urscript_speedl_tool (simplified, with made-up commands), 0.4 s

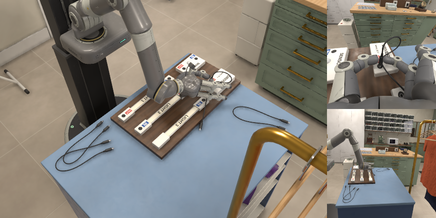R 171 1048 1019, 80 31 51, 54 -2 -84, 10, tips 0 -20 159, 30 98 175, 0 14 161, -30 100 175. Base. Camera 1988, -3 77 63, 100 3 0

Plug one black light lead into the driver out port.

speedl(in_tool([0.000, 0.000, 0.000, 0.00, 0.00, 0.00]), a=5)
rq_move(210)
set_thumb([0.000, -0.006, -0.001])
set_index([0.000, 0.052, -0.035])
set_middle([0.000, 0.016, -0.003])
set_ring([0.000, 0.050, -0.035])
set_base([0.000, 0.000, 0.000])
